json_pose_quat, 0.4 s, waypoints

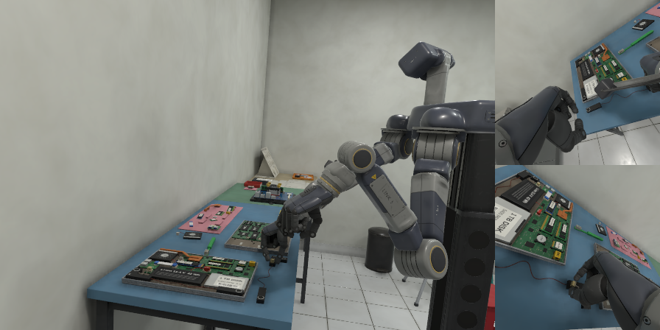R 503 239 23, 0 0 -100, 95 -32 0, 7, tips 15 31 125, 15 62 126, 7 44 66, -10 41 59, -22 41 54. L 435 428 149, 0 -1 -100, -98 -20 0, 4, tips 18 -34 107, 18 -61 108, 7 -44 74, -10 -40 66, -21 -39 59. Base. Camera 431 1204 404, 17 -98 -11, -98 -18 7
{"right": {"position": [0.503, 0.239, 0.023], "rotation": [0.002, 0.811, 0.585, 0.000], "gripper": 0.007, "thumb": [0.015, 0.031, 0.125], "index": [0.015, 0.062, 0.126], "middle": [0.007, 0.044, 0.066], "ring": [-0.010, 0.041, 0.059], "little": [-0.022, 0.041, 0.054]}, "left": {"position": [0.435, 0.428, 0.149], "rotation": [0.003, 0.774, -0.633, 0.003], "gripper": 0.004, "thumb": [0.018, -0.034, 0.107], "index": [0.018, -0.061, 0.108], "middle": [0.007, -0.044, 0.074], "ring": [-0.010, -0.040, 0.066], "little": [-0.021, -0.039, 0.059]}, "base": [0.000, 0.000, 0.000]}

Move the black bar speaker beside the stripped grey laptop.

{"right": {"position": [0.502, 0.240, 0.029], "rotation": [0.002, 0.811, 0.585, 0.001], "gripper": 0.005, "index": [0.015, 0.061, 0.126], "middle": [0.007, 0.042, 0.071], "ring": [-0.010, 0.042, 0.063], "little": [-0.022, 0.040, 0.058]}, "left": {"thumb": [0.017, -0.033, 0.107], "index": [0.018, -0.062, 0.108], "middle": [0.007, -0.044, 0.075]}}
